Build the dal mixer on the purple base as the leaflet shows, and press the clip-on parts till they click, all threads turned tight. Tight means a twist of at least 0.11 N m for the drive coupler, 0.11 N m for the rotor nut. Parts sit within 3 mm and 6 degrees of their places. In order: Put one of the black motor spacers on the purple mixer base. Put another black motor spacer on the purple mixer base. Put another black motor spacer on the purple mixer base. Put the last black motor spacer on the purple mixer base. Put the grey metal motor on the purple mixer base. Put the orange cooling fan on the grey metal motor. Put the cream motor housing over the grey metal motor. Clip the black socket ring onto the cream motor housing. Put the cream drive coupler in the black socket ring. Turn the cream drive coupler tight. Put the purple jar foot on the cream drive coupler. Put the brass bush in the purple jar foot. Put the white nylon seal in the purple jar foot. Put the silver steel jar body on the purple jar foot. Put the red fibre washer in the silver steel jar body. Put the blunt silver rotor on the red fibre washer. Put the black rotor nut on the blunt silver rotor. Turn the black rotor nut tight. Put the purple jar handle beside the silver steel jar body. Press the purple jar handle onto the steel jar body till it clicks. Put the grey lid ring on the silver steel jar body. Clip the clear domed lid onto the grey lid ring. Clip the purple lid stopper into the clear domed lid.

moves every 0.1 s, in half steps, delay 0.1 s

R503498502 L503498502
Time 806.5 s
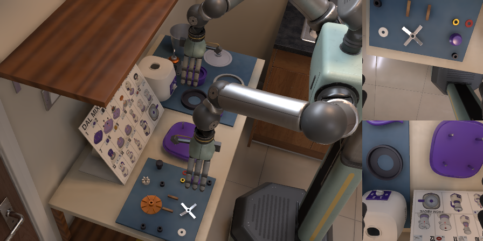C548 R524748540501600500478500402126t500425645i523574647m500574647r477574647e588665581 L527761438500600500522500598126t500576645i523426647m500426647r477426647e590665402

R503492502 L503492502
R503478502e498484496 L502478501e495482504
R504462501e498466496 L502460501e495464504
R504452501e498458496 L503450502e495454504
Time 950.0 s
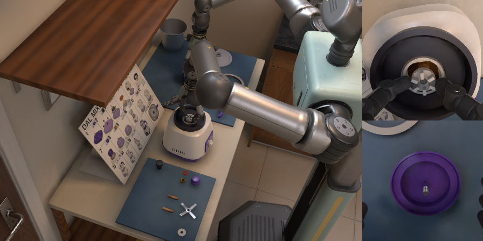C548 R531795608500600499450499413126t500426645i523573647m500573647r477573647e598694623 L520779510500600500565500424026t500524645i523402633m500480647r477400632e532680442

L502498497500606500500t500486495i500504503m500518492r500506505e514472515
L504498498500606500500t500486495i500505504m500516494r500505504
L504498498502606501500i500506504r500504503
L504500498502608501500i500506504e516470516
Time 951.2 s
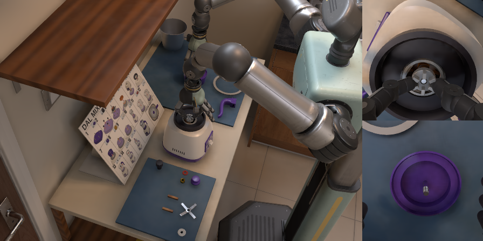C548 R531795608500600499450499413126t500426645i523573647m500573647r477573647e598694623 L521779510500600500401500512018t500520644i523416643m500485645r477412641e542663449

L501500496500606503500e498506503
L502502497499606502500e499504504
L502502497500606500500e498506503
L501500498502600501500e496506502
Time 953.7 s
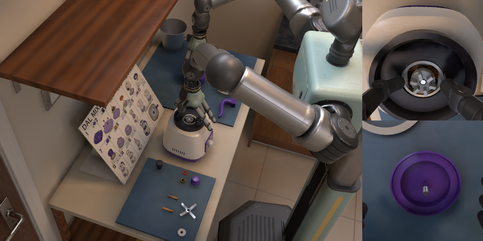C548 R531795608500600499450499413126t500426645i523573647m500573647r477573647e598694623 L521780510500600500407500538040t500529644i523403634m500472646r477407637e537670445

L501498498500398500500
L501498498500398500500r500494495e488526496
L501498498500394500500
L503498500500396500500r500497497
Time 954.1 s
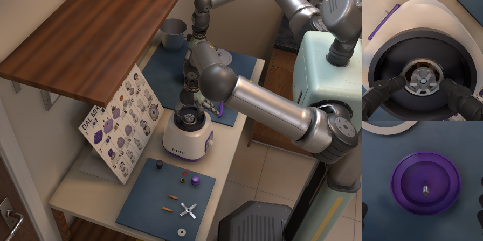C548 R531795608500600499450499413126t500426645i523573647m500573647r477573647e598694623 L521780510500600500408500462037t500528644i523398629m500473646r477401633e533676443

L503498500500396500500r500498498
L501498498500396500500i500500499e494520501
L500498497500396500500e500502503
L501498498501396498500i500499499
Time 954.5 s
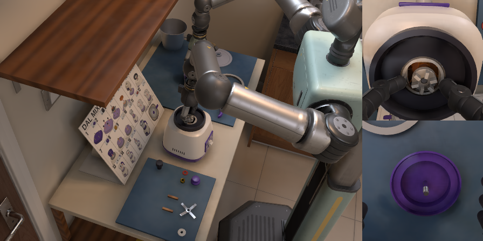C548 R531795608500600499450499413126t500426645i523573647m500573647r477573647e598694623 L521780510500600500462500408037t500528644i523398630m500474646r477398630e531682442

L502498497501402498500e500500503
L502500497500440500500
L502498497500480500500
L504498498500496500500
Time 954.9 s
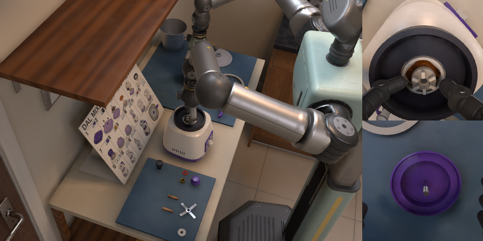C548 R531795608500600499450499413126t500426645i523573647m500573647r477573647e598694623 L520780510500600500526500404037t500528644i523397629m500474646r477398629e531682442

hold
hold
L501498498500502500500m500501500
Lt500496500m500505500
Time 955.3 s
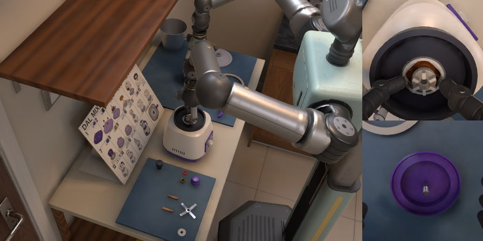C548 R531795608500600499450499413126t500426645i523573647m500573647r477573647e598694623 L521779510500600500527500404037t500528644i523397629m500474646r477398629e531682442

L502500497500504500500t500492500m500508500
L502500497502510501500t500489500m500510500
L502498497502544501500t500498500i500501501m500503499e507484507
L502498497500582500500t500496498i500504504m500507497r500504503
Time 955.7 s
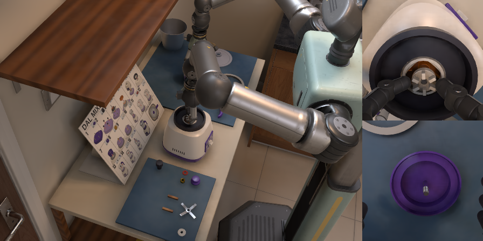C548 R531795608500600499450499413126t500426645i523573647m500573647r477573647e598694623 L521780510500600500523500403025t500523645i523397629m500480646r477398629e531682442

L503500500500604500500t500492496i500506505m500513494r500506505
L503500500500606500500t500489496i500506505m500516494r500506505e512474514
L502498497502610501500t500488496i500506505m500515495r500506505
L503498495502608501500i500506505m500513496r500506505
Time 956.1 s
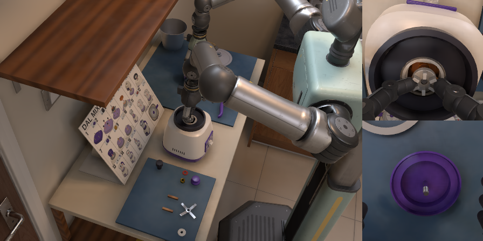C548 R531795608500600499450499413126t500426645i523573647m500573647r477573647e598694623 L521780510500600500455500411019t500521644i523402633m500485644r477403633e534676444

L502498497499610502500i500507505r500507505e519470518
L502500497499608502500m500514495r500507504
L502500497499606502500t500489497m500515495r500505503
L502500497500608500500i500504502r500506503e519472521
